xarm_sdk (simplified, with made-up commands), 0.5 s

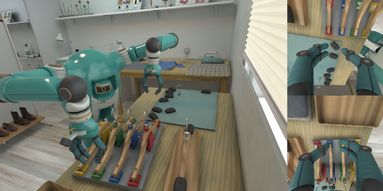R 570 -345 176, 0 1 -100, -88 -47 0, 27, tips 0 -22 146, 12 21 147, -12 22 147. L 421 111 216, -6 -5 -100, -87 -50 8, 33, tips 0 26 145, 12 -25 147, -12 -25 147. Base. Camera 1004 -512 563, -66 63 -40, 71 70 -7
right.set_servo_cartesian([569.9, -344.7, 176.4, -179.8, 0.5, -61.8])
right.set_gripper_position(180)
right.move_thumb(0.0, -22.3, 145.8)
right.move_index(11.5, 21.3, 147.0)
right.move_middle(-11.5, 21.7, 147.0)
left.set_servo_cartesian([420.7, 111.2, 216.2, 175.7, -0.5, -60.1])
left.set_gripper_position(225)
left.move_thumb(0.0, 25.7, 145.5)
left.move_index(11.5, -24.7, 146.7)
left.move_middle(-11.5, -24.8, 146.9)
base.move(0.0, 0.0, 0.0)

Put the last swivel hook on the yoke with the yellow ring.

right.set_servo_cartesian([569.5, -344.8, 173.8, -180.1, 0.5, -61.8])
right.set_gripper_position(181)
right.move_thumb(0.0, -22.3, 145.9)
right.move_index(11.5, 21.5, 147.0)
right.move_middle(-11.5, 21.8, 146.9)
left.set_servo_cartesian([405.4, 232.6, 188.3, 176.6, -0.3, -25.0])
left.move_thumb(0.0, 25.8, 145.5)
left.move_index(11.5, -24.6, 146.8)
left.move_middle(-11.5, -24.9, 147.0)
base.move(-0.1, 0.1, 0.0)
